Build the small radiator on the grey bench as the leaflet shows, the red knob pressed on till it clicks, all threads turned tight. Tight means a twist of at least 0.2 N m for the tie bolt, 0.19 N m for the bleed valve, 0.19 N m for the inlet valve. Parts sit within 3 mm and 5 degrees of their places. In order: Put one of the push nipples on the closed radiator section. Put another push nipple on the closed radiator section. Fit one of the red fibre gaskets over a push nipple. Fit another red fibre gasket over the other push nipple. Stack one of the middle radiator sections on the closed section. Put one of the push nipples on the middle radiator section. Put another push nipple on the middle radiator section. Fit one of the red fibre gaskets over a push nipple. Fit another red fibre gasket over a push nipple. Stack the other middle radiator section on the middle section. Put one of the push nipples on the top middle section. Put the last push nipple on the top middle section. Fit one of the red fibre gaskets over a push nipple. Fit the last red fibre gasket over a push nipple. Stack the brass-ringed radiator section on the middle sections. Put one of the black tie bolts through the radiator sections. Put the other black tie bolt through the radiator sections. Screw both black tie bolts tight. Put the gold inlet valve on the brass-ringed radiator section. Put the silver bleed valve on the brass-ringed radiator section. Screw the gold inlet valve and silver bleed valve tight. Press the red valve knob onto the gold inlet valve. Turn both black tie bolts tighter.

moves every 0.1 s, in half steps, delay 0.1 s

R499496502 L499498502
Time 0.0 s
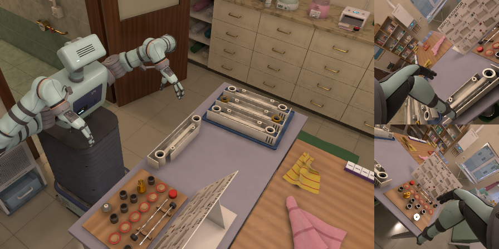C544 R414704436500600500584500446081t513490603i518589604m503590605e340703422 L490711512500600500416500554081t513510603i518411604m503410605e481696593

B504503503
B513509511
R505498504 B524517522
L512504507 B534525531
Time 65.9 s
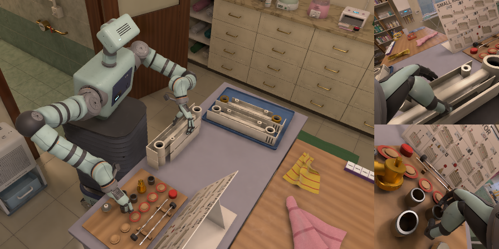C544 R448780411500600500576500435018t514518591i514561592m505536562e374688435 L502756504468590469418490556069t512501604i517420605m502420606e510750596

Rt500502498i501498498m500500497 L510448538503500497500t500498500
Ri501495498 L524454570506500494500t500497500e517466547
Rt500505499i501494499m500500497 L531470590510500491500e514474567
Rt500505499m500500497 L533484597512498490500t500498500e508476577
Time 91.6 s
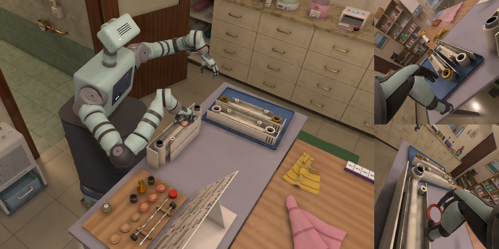C544 R507746505500600499595500530025t513513591i513565592m505537553e446730438 L537742597500600500414500551066t513500604i518421605m503422606e490739664

R540488595e571492575
R540490595501498498500e565492579
R539494593501496498500e556496580
R533510580
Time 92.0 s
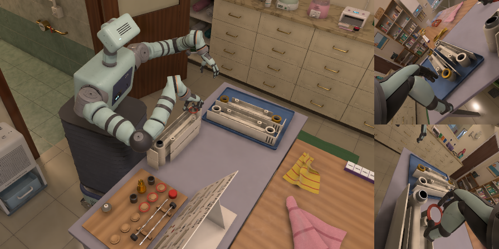C544 R517745527500600499595500532025t513513591i513565592m505537553e462727454 L537742597500600500414500551066t513500604i518421605m503422606e490739664

R527522561
R514518533
hold
hold
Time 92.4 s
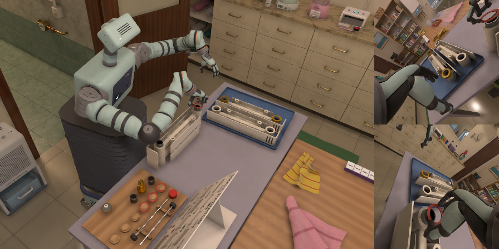C544 R522749538500600499595500533025t513513591i513565592m505537553e469728466 L537742597500600500414500551066t513500604i518421605m503422606e490739664

hold
R497496501
hold
R497500501
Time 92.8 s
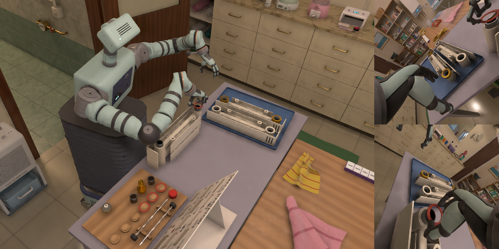C544 R522748538500600500595500533025t513513591i513565592m505537553e469728466 L537742597500600500414500551066t513500604i518421605m503422606e490739664

R494502504
R492506505
R495512502
R498516499
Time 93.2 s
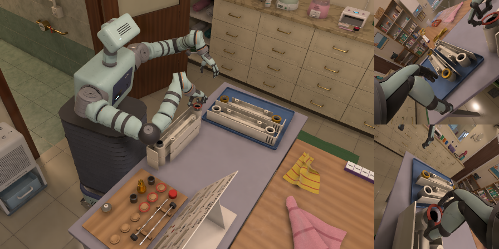C544 R521750539501600500595500533025t513513591i513565592m505537553e469729467 L537742597500600500414500551066t513500604i518421605m503422606e490739664

R498516499
R496514499
R496510499t499509498m500501499
R499504497t500505499i501496499m500501500
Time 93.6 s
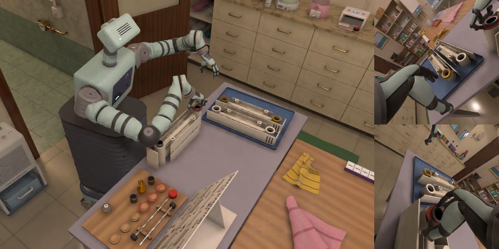C544 R521754539500600500594500533025t513513591i513564592m505537553e468732467 L537742597500600500414500551066t513500604i518421605m503422606e490739664

R498500499t501500500i500499500m500499500
R496498499t500499500i500501500m500499501
Rt499498500i500502500
Rt499497500i499503500
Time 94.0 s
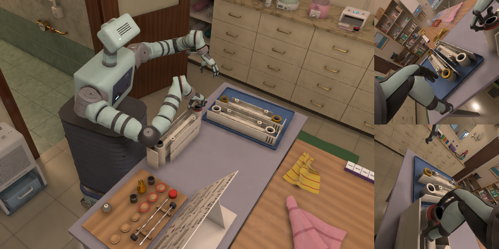C544 R521755539501600500595500533025t514513591i513564592m505537553e468732467 L537742597500600500414500551066t513500604i518421605m503422606e490739664

Ri499505500m500500504
Rm500500505
Rm500500505
Rm500500505
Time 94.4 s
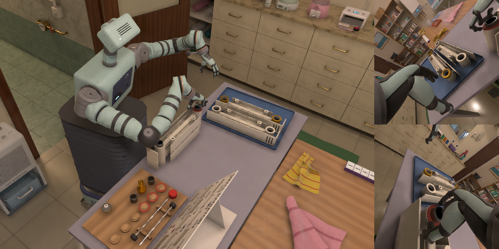C544 R521755539500600500595500533030t513510591i513569592m505536557e468732466 L537742597500600500414500551066t513500604i518421605m503422606e490739664

Rm500500504
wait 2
Rm500500501
hold
R497498497
hold
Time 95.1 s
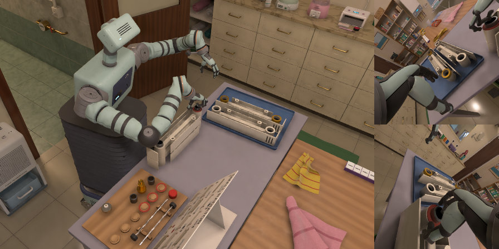C544 R521755539500600500595500533030t513510591i513569592m505536562e468732466 L537742597500600500414500551066t513500604i518421605m503422606e490739664

R496496499
hold
hold
R496488499
R496476499
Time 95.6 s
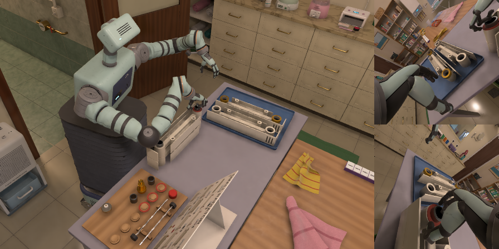C544 R521755538500600500595500533030t513510591i513569592m505536562e468732466 L537742597500600500414500551066t513500604i518421605m503422606e490739664

R498466499
R496460494
R483460464
R468464431e472492443
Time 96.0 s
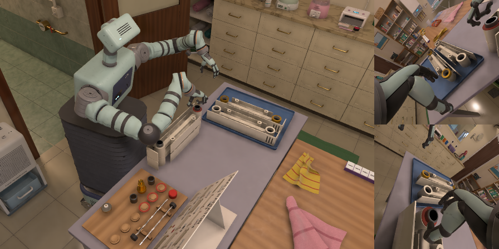C544 R521749538500600500595500533030t513510591i513569592m505536562e469728466 L537742597500600500414500551066t513500604i518421605m503422606e490739664

R460480411500502500500e456504429
R459496402e445510423
R457504401499502502500e436514424
R456508403e430518428
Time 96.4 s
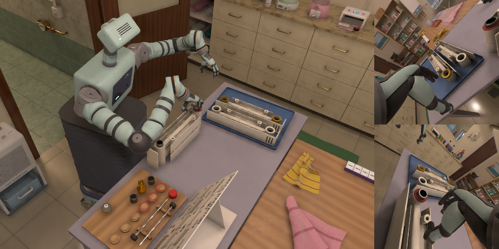C544 R514744520501600500595499532030t513510591i513569592m505536562e459727451 L537742597500600500414500551066t513500604i518421605m503422606e490739664

R456508403499502502500
R456510403
R456508403500502500500
R457508401e407512451
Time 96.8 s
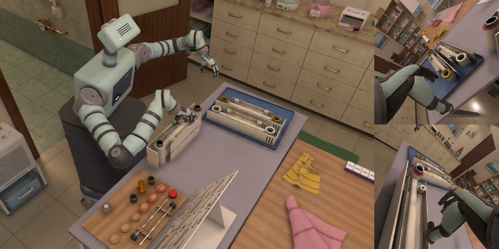C544 R504747499501600500595499531030t513510591i513569592m505536562e442730435 L537742597500600500414500551066t513500604i518421605m503422606e490739664

R457508401499502502500e406510460
R456508403e403504467
R456510403e403500473
R458510404499502502500e409496482
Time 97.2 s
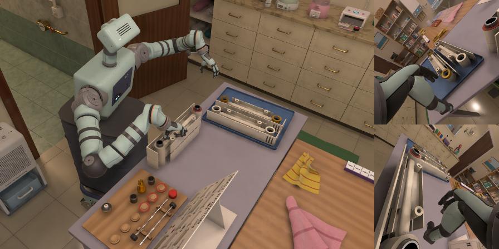C544 R495749477501600500596499529030t513510591i513569592m505536562e420732426 L537742597500600500414500551066t513500604i518421605m503422606e490739664

R458508404e411494487
R458508404498502499500e417492493
R458510404e422496499
R458508404499502502500e433500503
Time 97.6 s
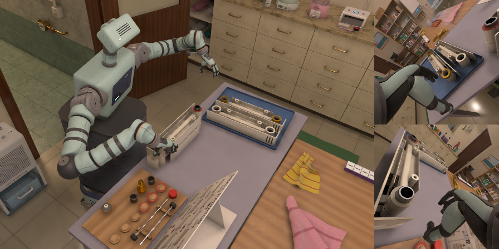C544 R486751456501600500596499528030t513510591i513569592m505536562e399731423 L537742597500600500414500551066t513500604i518421605m503422606e490739664

R456510403e445508506
R457516406497502501500e455518507
R459524407497504501500e462526510
R462534412
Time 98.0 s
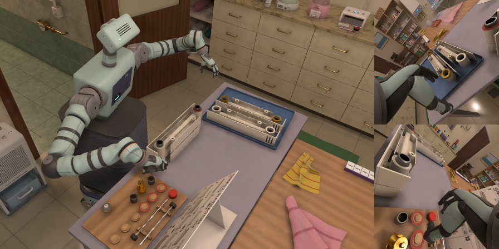C544 R476754435501600500596499527030t513510591i513569592m505536562e385732424 L537742597500600500414500551066t513500604i518421605m503422606e490739664

R465554426
R471572439
R480574455499502502500
R486562469
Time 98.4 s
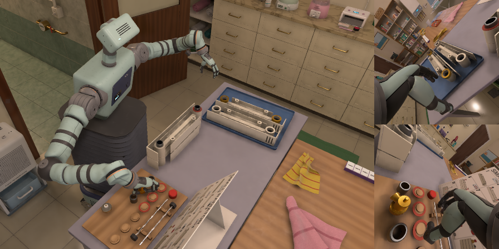C544 R469766418501600500596499526030t513510591i513569592m505536562e379741427 L537742597500600500414500551066t513500604i518421605m503422606e490739664

R490534486498502499500
R496508499
hold
hold
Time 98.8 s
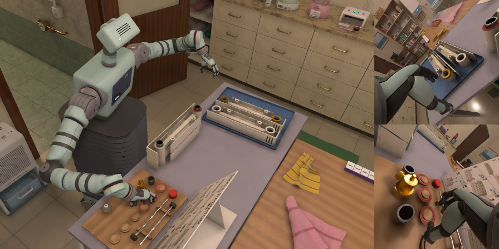C544 R467775413501600500597499525030t513510591i513569592m505536562e378746429 L537742597500600500414500551066t513500604i518421605m503422606e490739664

hold
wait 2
R499496504
hold
hold
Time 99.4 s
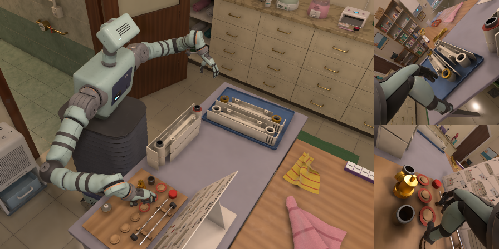C544 R467775414500600500597500525030t513510591i513569592m505536562e378746429 L537742597500600500414500551066t513500604i518421605m503422606e490739664

hold
R499510502
R499522502
R499524502
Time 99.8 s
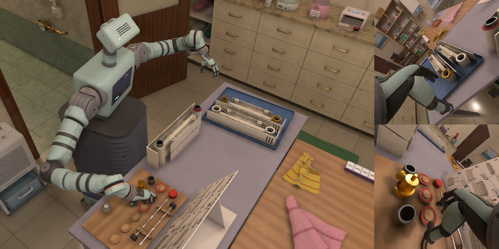C544 R468777414500600500597500525030t513510591i513569592m505536562e378747429 L537742597500600500414500551066t513500604i518421605m503422606e490739664

R499520502
R497514501e507518505
R497508501
hold
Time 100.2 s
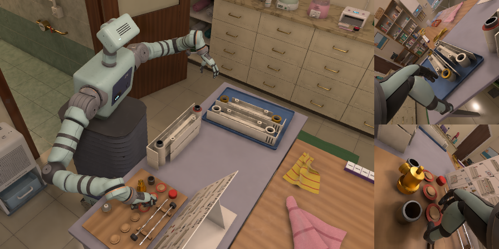C544 R468781414500600500597500525030t513510591i513569592m505536562e379751431 L537742597500600500414500551066t513500604i518421605m503422606e490739664

hold
Rt500501500i500498500
Rt501507499i501492500
Rt500504500i500498500
Rt500504499i500496499m500500499
Rt500503499i501496498m500500498
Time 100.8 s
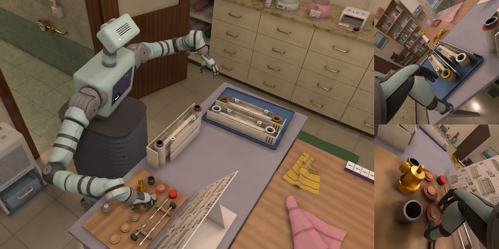C544 R468782414500600500597500525026t513513591i513566592m505536562e379751431 L537742597500600500414500551066t513500604i518421605m503422606e490739664

Rt500503499m500500497
Rt500504500i501495499
Rt500505499i501494499m500500497
Rt500506499i501493499
Rm500500497
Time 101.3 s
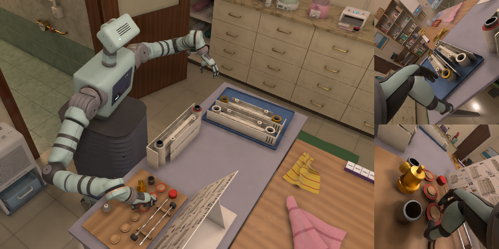C544 R468782414500600500597500525026t513513591i513566591m505536559e379751431 L537742597500600500414500551066t513500604i518421605m503422606e490739664

R498496499t501507499i501492498
R498492499
R499488502t500508498i501491497m500500497
R499482502
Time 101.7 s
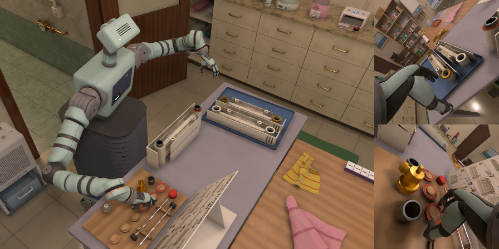C544 R468781414500600500597500525026t514513591i514566592m505536556e379751431 L537742597500600500414500551066t513500604i518421605m503422606e490739664

R497474501
R498462506
R501440522500496500500m500501499
R505418538500492500500
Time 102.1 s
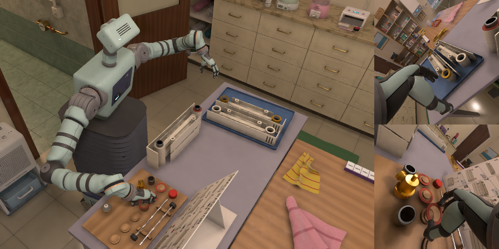C544 R468774415500600500597500525026t514513591i513566592m505536554e378748430 L537742597500600500414500551066t513500604i518421605m503422606e490739664

R507416556500490500500
R509424569500490500500
R512440579502490501500e517464489
R514452586502490501500e522472491
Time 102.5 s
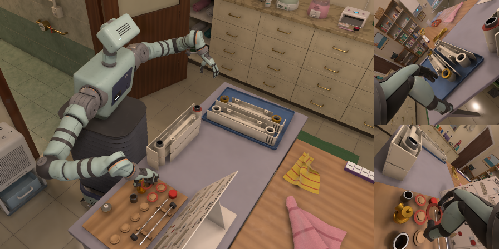C544 R470757428500600499595500532026t514513591i513566592m505537553e379736426 L537742597500600500414500551066t513500604i518421605m503422606e490739664

R515462593503490499500
R514468597503488499500
R513472598501488498500
R516474597501490498500
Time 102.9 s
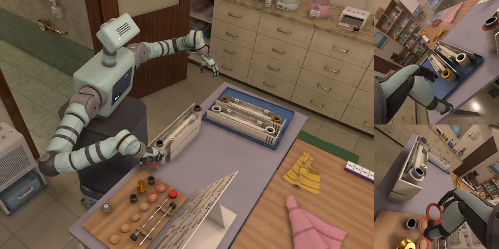C544 R474750448500600499592500540026t514513591i513566592m505537553e384729424 L537742597500600500414500551066t513500604i518421605m503422606e490739664

R516478597502488501500e556482493
R516482597502488501500e568498495
R514500584503490499500e563516497
R510516565
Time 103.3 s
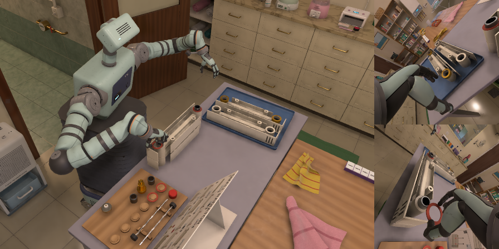C544 R478746469500600499588501547026t514513591i513566592m505537553e396723423 L537742597500600500414500551066t513500604i518421605m503422606e490739664

R505512538503496499500
R500500513
hold
hold
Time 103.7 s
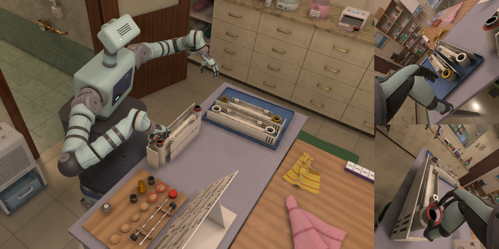C544 R479749476500600500587500549026t514513591i513566592m505537553e402726423 L537742597500600500414500551066t513500604i518421605m503422606e490739664

hold
hold
R500498500
R498500499
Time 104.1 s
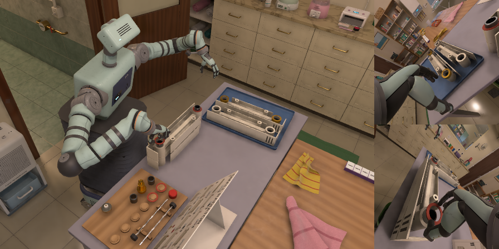C544 R479749476500600500587500549026t514513591i513566592m505537553e402726423 L537742597500600500414500551066t513500604i518421605m503422606e490739664

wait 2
R498496499
hold
R499502502
R499512502
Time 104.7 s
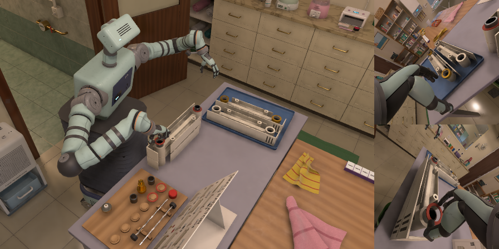C544 R479749476500600500587500549026t514513591i513566592m505537553e402727423 L537742597500600500414500551066t513500604i518421605m503422606e490739664

R497518501
R497518501
R497514501
R497510501
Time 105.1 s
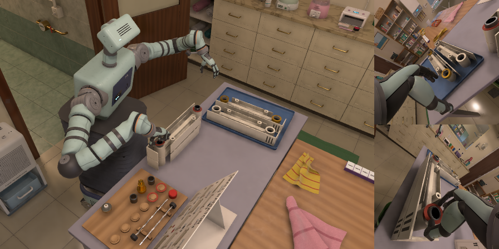C544 R479753476500600500587500549024t514514591i513565591m505537553e402729423 L537742597500600500414500551066t513500604i518421605m503422606e490739664

R497510501t500504499i501496499
Rt501500500i500499500
R498498499t500499500i500501500
Rt499498500i500502500
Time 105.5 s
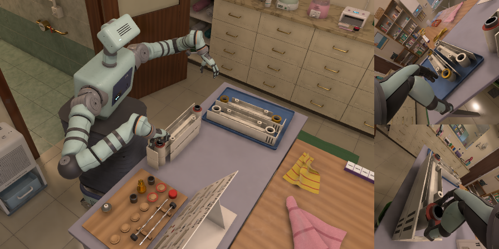C544 R479755476500600500587500549024t514514591i514565591m505537553e402730423 L537742597500600500414500551066t513500604i518421605m503422606e490739664

Rt498497501i500503500
Rt499497500i499503500m500499503
Ri499503500m500500505
Rm500500506
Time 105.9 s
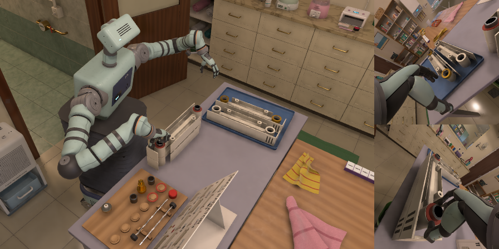C544 R479755476500600500587500549028t512511591i513567591m505537554e401730423 L537742597500600500414500551066t513500604i518421605m503422606e490739664

Rt500499500m500500505
Rm500500504
R497492501m500500503
R497484501m500500502
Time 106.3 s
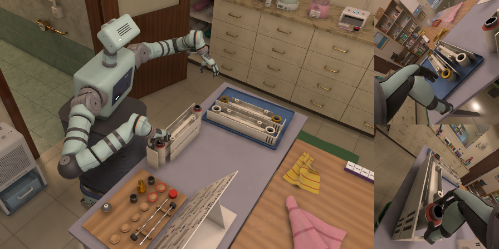C544 R479755476500600500587500549030t512510591i513569591m505537560e401730423 L537742597500600500414500551066t513500604i518421605m503422606e490739664

R497472501
R498464499
R498468499
hold
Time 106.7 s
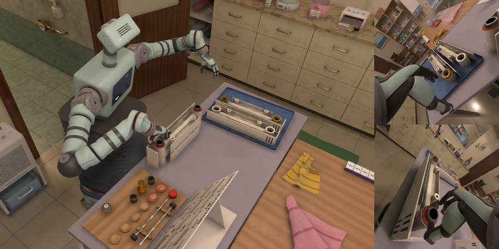C544 R479750476500600500587500549031t512510591i513569591m505537562e402727423 L537742597500600500414500551066t513500604i518421605m503422606e490739664

R497494501
hold
hold
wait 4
R485490471500512500500t500502500i500499500e468490499 L513502481497484501500
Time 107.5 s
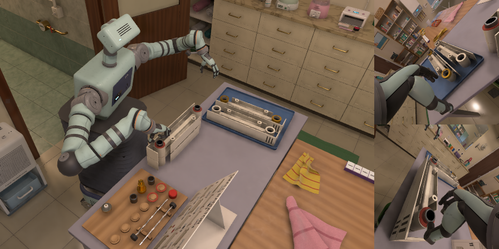C544 R479748476500600500587500549031t512510591i513569591m505537562e403725423 L537742597500600500414500551066t513500604i518421605m503422606e490739664

R472486443500524500500t501504500i501496500m500500499e434476500 L531510462494468500500
R471498440500530500500t500502500i500499500m500500501e431472503 L533510455494464500500
R474514448500532500500t501500500 L533510455494464500500
R476522449498534499500t500499500m500500501 L537510458492464499500
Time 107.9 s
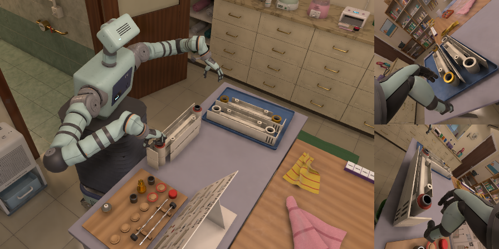C544 R474747465500600500595500533027t513512591i513567591m505537562e391721423 L543744589499600497405500531066t513500604i518421605m503422606e496737659

R474526444498534499500 L537512458492464499500e537506450
R468530435500534500500 L535512457492464499500
R466534430500534500500 L535512455492466499500
R466536428499534502500e454552515 L535510455494466500500
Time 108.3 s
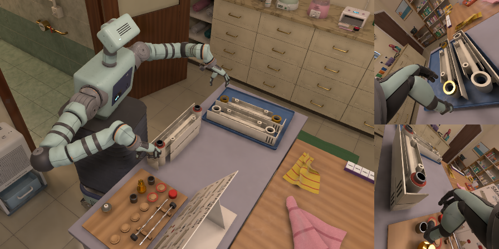C544 R469754452501600500600499507028t513511591i513568591m505537563e378724425 L552748579500600491400501504066t513500604i518421605m503422606e504736649

R468534431499536502500e462548516 L535510457494464500500
R470532436497536501500 L535512457492464497500
R472532441497534501500 L535514457492464499500
R476526449500534500500 L535510457492464499500
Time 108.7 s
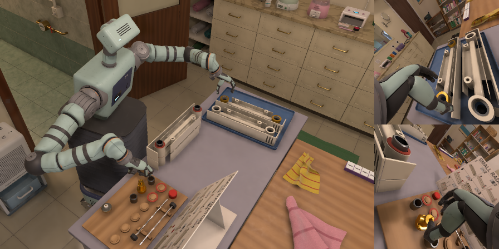C544 R462762436500600500598500480028t513511591i513568591m505537563e368734429 L560751569503599486403500476066t513500604i518421605m503422606e511736636

R477526453500534500500 L533512457494464500500
R477532453497526501500 L533512457494466500500
R477536453497516501500 L534510459492466499500
R485524471500508500500 L533510461492464499500
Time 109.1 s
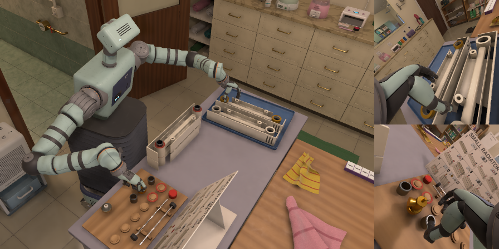C544 R457769425500600500591500459028t513511591i513568591m505537563e363739433 L568754558507598483413497451066t513500604i518421605m503422606e515735621

L530510464494464498500
L527510467492466499500
R499496504 L524510470492466499500
L521508471494464500500
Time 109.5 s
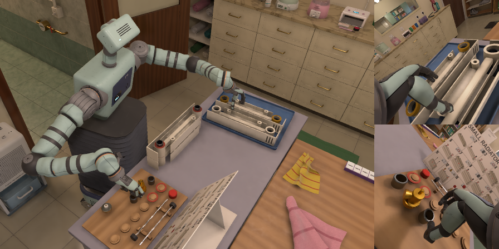C544 R456772422500600500590500457028t513511591i513568591m505537563e361742434 L575757550512597480429494429066t513500604i518421605m503422606e516733606

L520508473494466500500
L527518467494472500500
L531528462494480498500
L519518477497490497500
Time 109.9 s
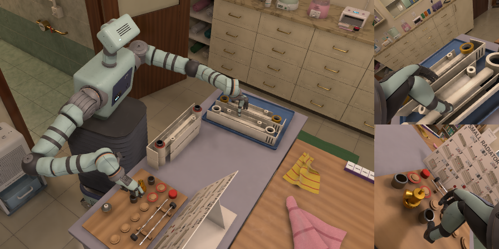C544 R456772422500600500590500457028t513511591i513568591m505537563e361742434 L581761542516597479448490415066t513500604i518421605m503422606e515730590

hold
hold
hold
L497498503500500500500
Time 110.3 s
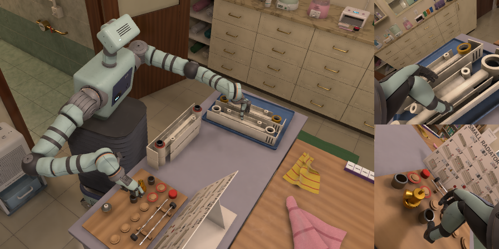C544 R456772422500600500590500457028t513511591i513568591m505537563e361742434 L583763540518596479451490414066t513500604i518421605m503422606e513728584

hold
L497498503
L497500508
L497502508505502498500
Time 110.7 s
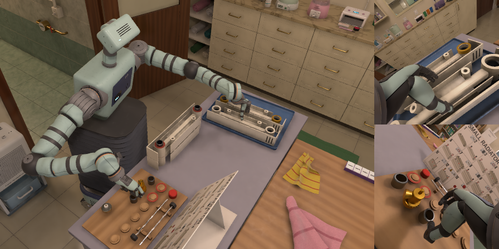C544 R456772422500600500590500457028t513511591i513568591m505537563e361742434 L583763540518596479451490414066t513500604i518421605m503422606e513728584

L497500503513502492500
L496500501522500487500
L494504498527500484500
L494508498524500485500
